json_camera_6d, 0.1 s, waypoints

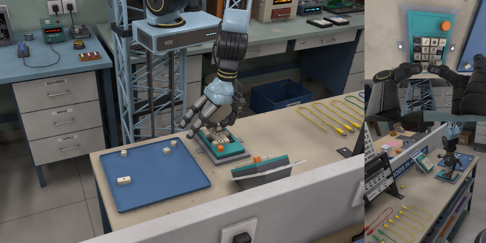R 119 17 1137, -9 85 52, -91 14 -38, 10, tips 0 -18 158, 30 116 164, 0 15 160, -30 116 164. Camera 686, 1 -84 -55
{"arm": {"position": [0.119, 0.017, 1.137], "rotation": [0.395, 0.506, -0.767, -0.914, 0.136, -0.381], "gripper": 0.010, "thumb": [0.000, -0.018, 0.158], "index": [0.030, 0.116, 0.164], "middle": [0.000, 0.015, 0.160], "ring": [-0.030, 0.116, 0.164]}}

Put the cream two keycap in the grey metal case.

{"arm": {"position": [0.119, 0.024, 1.142], "rotation": [0.395, 0.506, -0.767, -0.914, 0.136, -0.382], "gripper": 0.006, "thumb": [0.000, -0.016, 0.157], "index": [0.030, 0.116, 0.164], "middle": [0.000, 0.013, 0.160], "ring": [-0.030, 0.115, 0.164]}}
